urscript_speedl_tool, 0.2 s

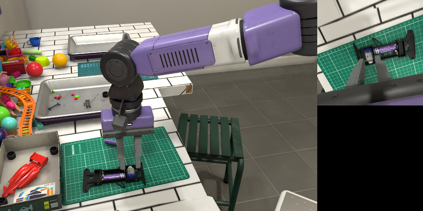R -67 506 544, 0 100 0, -99 0 -16, 25. Camera 542, 0 53 85, 100 0 0

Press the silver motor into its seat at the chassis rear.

speedl(in_tool([0.038, 0.000, 0.003, 0.00, 0.00, 0.00]), a=5)
rq_move(255)
